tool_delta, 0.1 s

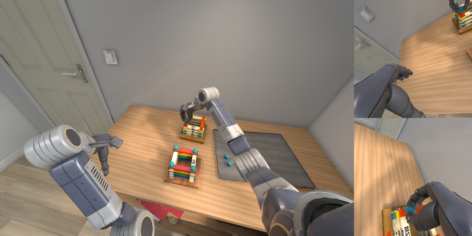R 53 496 579, 0 100 0, -58 0 82, 13, tips 15 33 124, 24 61 125, 6 60 124, -10 43 56, -22 42 51. L -243 423 288, 0 100 0, 13 0 -99, 96, tips 15 12 123, 21 -106 124, 4 -106 125, -13 -107 122, -28 -104 102. Base. Camera 626, 0 64 77, 100 0 0

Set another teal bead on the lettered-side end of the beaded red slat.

R500500505500500500487t503517494i498489496m500494498r500500500l501500500 L500500500 B500500500
